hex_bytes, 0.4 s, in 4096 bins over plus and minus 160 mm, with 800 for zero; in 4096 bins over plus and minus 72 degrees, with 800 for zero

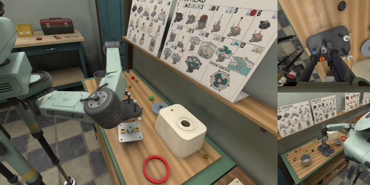R -118 465 658, 0 100 -1, 99 0 16, 17. Base. Camera 615, 2 58 81, 100 -3 0

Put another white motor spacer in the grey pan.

80B7F78B3800800800EA5800800800
